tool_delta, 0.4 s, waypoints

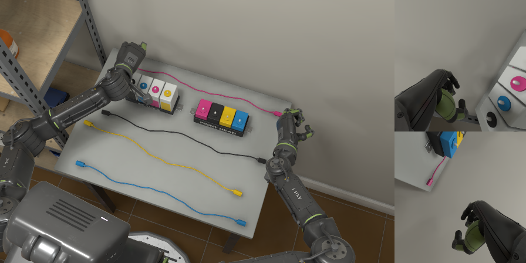R 341 1203 530, 83 27 48, -51 3 86, 16, tips 17 25 106, 17 69 108, 6 43 75, -10 40 66, -21 39 60. L -193 1231 759, -23 82 52, -54 34 -77, 17, tips 16 -25 106, 17 -69 107, 6 -43 75, -10 -40 66, -21 -39 60. Base. Camera 1378, 1 93 38, 100 -1 0

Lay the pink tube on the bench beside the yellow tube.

R528540513522536529500t500500501i499500500m500500500r500500500l500500500 L505494542475501514501t500500500i500500500m500500500r500501500l501500500 B500500500
